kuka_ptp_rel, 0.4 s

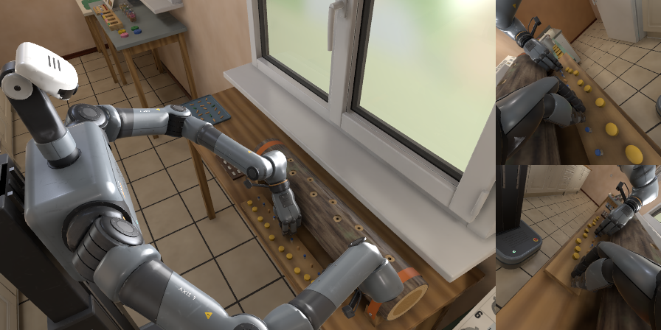R joints 39 66 -48 80 114 -74 -88, 532 -331 896, 0 0 -100, -13 99 0, 0, tips 16 39 125, 24 54 126, 6 55 125, -13 40 67. L joints 58 30 -71 88 84 -50 -33, 522 -82 896, 0 0 -100, 4 100 0, 0, tips 16 -39 125, 24 -55 126, 6 -55 125, -13 -40 67. Torso joints 739. Base. Camera 197 -682 1802, 26 69 -67, 90 -43 -10

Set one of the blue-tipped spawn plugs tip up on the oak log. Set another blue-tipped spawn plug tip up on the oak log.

R: PTP_REL {A1 1.34, A2 3.08, A3 -0.14, A4 3.04, A5 2.04, A6 -0.61, A7 1.80}
R: GRIP(0.4)
R: SET_thumb({thumb_x 0.7, thumb_y 3.5, thumb_z -1.4})
R: SET_middle({middle_x 0.0, middle_y 2.3, middle_z -0.3})
R: SET_ring({ring_x 0.0, ring_y 0.0, ring_z -3.4})
L: PTP_REL {A1 1.11, A2 1.53, A3 1.09, A4 2.69, A5 0.32, A6 -1.50, A7 1.90}
L: SET_thumb({thumb_x 0.8, thumb_y -0.7, thumb_z -1.4})
L: SET_index({index_x 0.9, index_y -2.9, index_z -0.7})
L: SET_middle({middle_x 0.0, middle_y -3.2, middle_z -0.8})
L: SET_ring({ring_x 0.0, ring_y 0.0, ring_z -3.1})
